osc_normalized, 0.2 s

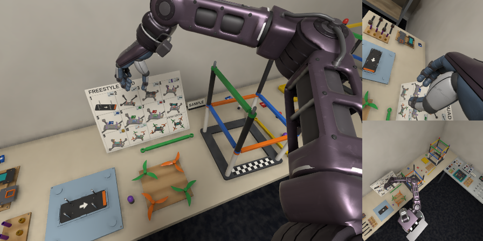R 520 -69 1203, -1 1 -100, 42 91 0, 28, tips 13 19 105, 18 59 105, 3 60 105, -10 60 102, -23 61 91. Base. Head -23 47. Camera 125 -30 1480, 63 -26 -73, -39 -92 0

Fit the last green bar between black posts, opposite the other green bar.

[0.001, 0.002, 0.000, 0.000, 0.000, 0.000, 0.30, 0.000, 0.000, 0.000, 0.000, 0.000, 0.000, 0.000, 0.000, 0.000, 0.000, 0.000, 0.000, 0.000, 0.000, 0.000, 0.045, 0.143, -0.034, 0.000, 0.000]
